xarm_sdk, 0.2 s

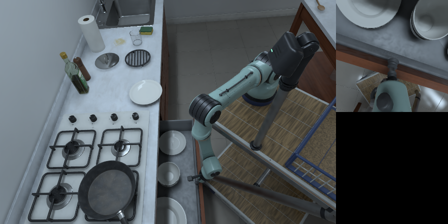R 239 442 173, 18 33 -93, 97 -22 11, 40. Camera 0 761 1392, 47 -37 -80, -70 -71 -9
arm.set_servo_cartesian([239.0, 442.4, 172.9, 173.2, -21.2, 79.4])
arm.set_gripper_position(850)

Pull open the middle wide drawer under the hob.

arm.set_servo_cartesian([205.8, 408.1, 170.0, 176.8, -12.6, 81.4])
